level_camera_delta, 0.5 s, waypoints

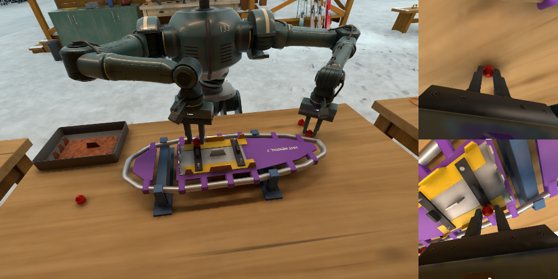R -59 394 479, 1 100 0, -99 1 17, 28. L 358 478 607, 0 100 1, -86 -1 51, 23. Base. Camera 501, -3 64 77, 100 4 0

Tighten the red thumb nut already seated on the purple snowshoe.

R500500500499364500500 L500500500500500500477 B500500500
